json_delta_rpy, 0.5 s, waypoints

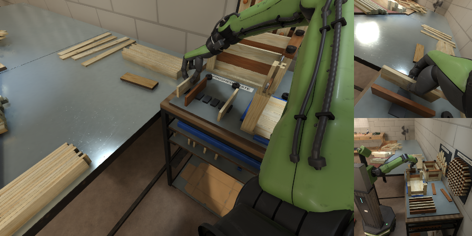R 547 -412 920, -7 22 -97, 94 34 1, 5, tips 15 37 124, 24 57 125, 6 57 125, -10 42 57. Base. Head -35 47. Camera 116 -47 1298, 56 -39 -73, -58 -82 0

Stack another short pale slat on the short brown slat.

{"arm": {"position": {"x": -13.5, "y": 33.5, "z": 68.7}, "rotation": {"roll": -0.7, "pitch": -0.6, "yaw": 14.2}, "grip": 0.00, "thumb": {"thumb_x": 0.9, "thumb_y": 11.2, "thumb_z": -3.5}, "index": {"index_x": -0.9, "index_y": -5.2, "index_z": -1.7}, "middle": {"middle_x": -0.7, "middle_y": -5.5, "middle_z": -2.1}, "ring": {"ring_x": 0.0, "ring_y": 0.9, "ring_z": -0.9}}}
